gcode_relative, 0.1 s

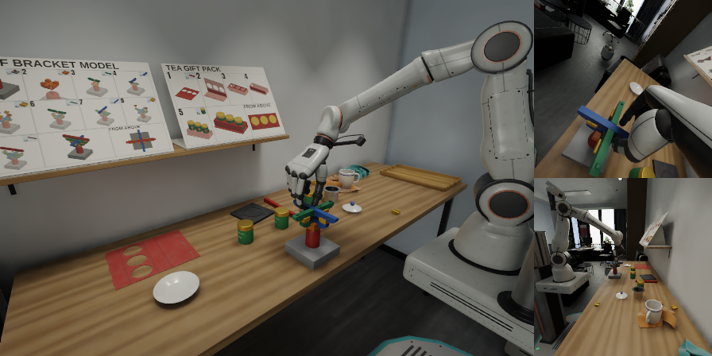R 447 311 171, -4 0 -100, -5 100 0, 16, tips 21 40 176, 21 93 178, 9 62 100, -14 57 89, -31 56 80. Base. Camera -115 841 536, 79 -52 -34, -55 -83 -1

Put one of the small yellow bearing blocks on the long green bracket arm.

G91 G1 X6.0 Y-5.9 Z10.0 A0.3 B-0.4 C-1.5 S10.2
M100 (thumb) 0.0 1.8 0.5
M100 (index) 0.1 -3.2 0.1
M100 (middle) 0.0 -0.8 1.6
M100 (ring) 0.0 -0.2 1.6
M100 (little) 0.6 -0.9 1.3
